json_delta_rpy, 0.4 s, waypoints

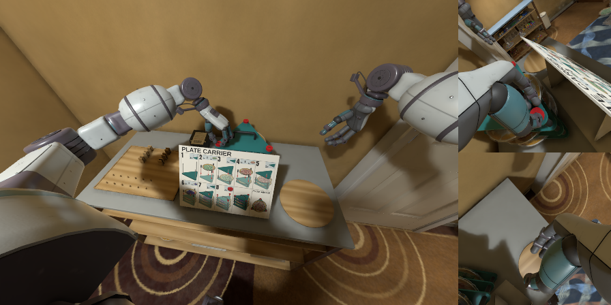R 747 -171 290, -34 63 -70, 30 -63 -71, 44, tips 22 26 153, 30 90 154, 6 90 154. L 603 279 228, 0 -1 -100, -8 100 -1, 17, tips 22 -41 151, 30 -77 154, 6 -80 154. Base. Head 22 46. Camera 118 30 709, 65 26 -72, 37 -93 0

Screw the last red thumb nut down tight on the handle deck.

{"right": {"position": {"x": 1.2, "y": 0.2, "z": 0.1}, "rotation": {"roll": 0.0, "pitch": -0.1, "yaw": 0.1}, "grip": 0.38, "thumb": {"thumb_x": -0.2, "thumb_y": 0.1, "thumb_z": 0.0}, "index": {"index_x": 0.0, "index_y": -0.1, "index_z": 0.0}, "middle": {"middle_x": 0.0, "middle_y": 0.9, "middle_z": -0.1}}, "left": {"position": {"x": 1.5, "y": 0.9, "z": -5.2}, "rotation": {"roll": 0.3, "pitch": 0.2, "yaw": -0.4}, "grip": 0.37, "thumb": {"thumb_x": -0.3, "thumb_y": 20.0, "thumb_z": 3.0}, "index": {"index_x": -0.6, "index_y": -10.2, "index_z": 1.3}, "middle": {"middle_x": -0.1, "middle_y": -6.1, "middle_z": 0.9}}, "base": {"forward": 0.2, "left": -0.2, "turn_left": 0.0}}
